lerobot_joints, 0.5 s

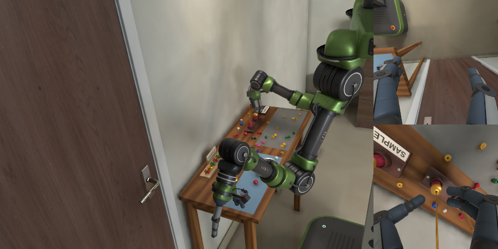R joints -1 16 98 -27 -84 -138, 600 -264 884, 0 1 -100, -71 71 0, 37, tips 0 -27 129, 12 27 131, -12 26 131. L joints 60 22 118 -14 -102 -165, 303 660 1036, 0 0 -100, 13 99 0, 126, tips 0 75 145, 12 -74 147, -12 -74 147. Torso joints 615. Base. Camera -116 1335 1880, 52 -68 -51, -83 -53 -15
{"right_j1.pos": -0.5, "right_j2.pos": 15.9, "right_j3.pos": 97.5, "right_j4.pos": -27.1, "right_j5.pos": -83.7, "right_j6.pos": -138.5, "right_grip.pos": 29, "right_thumb_x.pos": 0.0, "right_thumb_y.pos": -27.4, "right_thumb_z.pos": 129.2, "right_index_x.pos": 11.5, "right_index_y.pos": 26.7, "right_index_z.pos": 130.9, "right_middle_x.pos": -11.5, "right_middle_y.pos": 26.4, "right_middle_z.pos": 130.7, "left_j1.pos": 60.2, "left_j2.pos": 21.9, "left_j3.pos": 117.9, "left_j4.pos": -14.3, "left_j5.pos": -101.6, "left_j6.pos": -165.1, "left_grip.pos": 100, "left_thumb_x.pos": 0.0, "left_thumb_y.pos": 75.2, "left_thumb_z.pos": 145.4, "left_index_x.pos": 11.5, "left_index_y.pos": -74.1, "left_index_z.pos": 146.5, "left_middle_x.pos": -11.5, "left_middle_y.pos": -74.1, "left_middle_z.pos": 146.5, "t1.pos": 615.5, "forward.pos": 0.0, "left.pos": 0.0, "turn_left.pos": 0.0}

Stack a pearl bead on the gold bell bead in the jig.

{"right_j1.pos": -0.5, "right_j2.pos": 19.5, "right_j3.pos": 103.6, "right_j4.pos": -27.0, "right_j5.pos": -92.4, "right_j6.pos": -143.0, "right_grip.pos": 29, "right_thumb_x.pos": 0.0, "right_thumb_y.pos": -26.9, "right_thumb_z.pos": 129.1, "right_index_x.pos": 11.5, "right_index_y.pos": 26.1, "right_index_z.pos": 130.8, "right_middle_x.pos": -11.5, "right_middle_y.pos": 25.8, "right_middle_z.pos": 130.6, "left_j1.pos": 60.3, "left_j2.pos": 21.9, "left_j3.pos": 117.9, "left_j4.pos": -14.3, "left_j5.pos": -101.6, "left_j6.pos": -165.1, "left_grip.pos": 100, "left_thumb_x.pos": 0.0, "left_thumb_y.pos": 75.2, "left_thumb_z.pos": 145.4, "left_index_x.pos": 11.5, "left_index_y.pos": -74.1, "left_index_z.pos": 146.5, "left_middle_x.pos": -11.5, "left_middle_y.pos": -74.1, "left_middle_z.pos": 146.5, "t1.pos": 615.5, "forward.pos": -0.2, "left.pos": 0.1, "turn_left.pos": 0.0}
